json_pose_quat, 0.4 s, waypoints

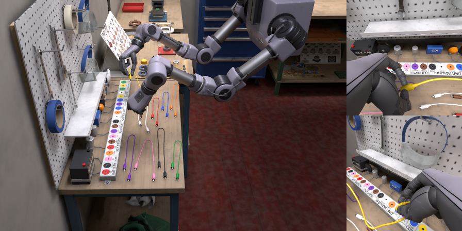R 668 -98 193, -4 49 -87, 99 16 5, 3, tips 15 39 124, 21 57 125, 5 56 125, -12 43 56, -28 40 51. L 654 181 164, -18 -45 -87, -93 -21 31, 1, tips 15 -34 108, 22 -55 110, 5 -45 63, -12 -43 56, -28 -41 51. Base. Camera 764 1470 1000, -16 -81 -56, -98 19 0
{"right": {"position": [0.668, -0.098, 0.193], "rotation": [0.176, -0.622, -0.741, -0.180], "gripper": 0.003, "thumb": [0.015, 0.039, 0.124], "index": [0.021, 0.057, 0.125], "middle": [0.005, 0.056, 0.125], "ring": [-0.012, 0.043, 0.056], "little": [-0.028, 0.040, 0.051]}, "left": {"position": [0.654, 0.181, 0.164], "rotation": [0.243, 0.776, -0.579, 0.062], "gripper": 0.001, "thumb": [0.015, -0.034, 0.108], "index": [0.022, -0.055, 0.110], "middle": [0.005, -0.045, 0.063], "ring": [-0.012, -0.043, 0.056], "little": [-0.028, -0.041, 0.051]}, "base": [0.000, 0.000, 0.000]}

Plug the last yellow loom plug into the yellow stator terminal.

{"right": {"position": [0.683, -0.177, 0.162], "rotation": [0.104, -0.750, -0.643, -0.115], "gripper": 0.000, "thumb": [0.017, 0.058, 0.116], "index": [0.020, 0.047, 0.121], "middle": [0.005, 0.048, 0.121], "little": [-0.027, 0.040, 0.051]}, "left": {"position": [0.668, 0.086, 0.142], "rotation": [0.357, 0.743, -0.557, 0.100], "gripper": 0.000, "thumb": [0.016, -0.040, 0.105], "index": [0.022, -0.049, 0.106], "little": [-0.027, -0.040, 0.051]}}
